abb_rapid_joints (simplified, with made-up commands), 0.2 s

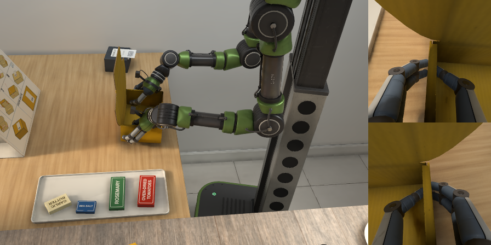R joints -16 -5 99 39 -56 69, 559 -42 42, 68 5 -73, 14 -99 7, 4, tips 0 -14 143, 12 7 146, -12 7 145. L joints 3 -15 107 44 -56 66, 525 190 41, 67 11 -73, 14 -99 -2, 4, tips 0 12 143, 12 -9 145, -12 -9 145. Torso joints 721. Base. Camera 212 1328 1096, 7 -77 -64, -99 -13 5
T_ROB_R: MoveAbsJ [-16.3,-4.9,98.5,39.4,-55.7,68.9], v10, fine, tool0;
T_ROB_R: g_MoveTo 3.8;
T_ROB_R: Set_thumb [0.0,-14.0,143.5];
T_ROB_R: Set_index [11.5,7.3,145.5];
T_ROB_R: Set_middle [-11.5,6.5,145.5];
T_ROB_L: MoveAbsJ [2.8,-14.8,107.1,44.2,-56.2,65.7], v10, fine, tool0;
T_ROB_L: g_MoveTo 3.9;
T_ROB_L: Set_thumb [0.0,12.1,142.7];
T_ROB_L: Set_index [11.5,-9.1,145.1];
T_ROB_L: Set_middle [-11.5,-8.7,144.8];
Set_torso [720.7];
Set_base [0.0,0.0,0.0];

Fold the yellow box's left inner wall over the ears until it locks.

T_ROB_R: MoveAbsJ [-16.1,-4.8,97.3,40.1,-55.0,67.8], v30, fine, tool0;
T_ROB_R: g_MoveTo 0.0;
T_ROB_R: Set_thumb [0.0,1.6,136.6];
T_ROB_R: Set_index [11.5,-6.7,139.5];
T_ROB_R: Set_middle [-11.5,-7.9,138.0];
T_ROB_L: MoveAbsJ [2.7,-14.7,105.8,44.8,-55.5,64.7], v30, fine, tool0;
T_ROB_L: g_MoveTo 0.0;
T_ROB_L: Set_thumb [0.0,-1.2,136.5];
T_ROB_L: Set_index [11.5,4.3,139.1];
T_ROB_L: Set_middle [-11.5,3.0,139.9];
Set_base [0.0,-0.1,0.0];
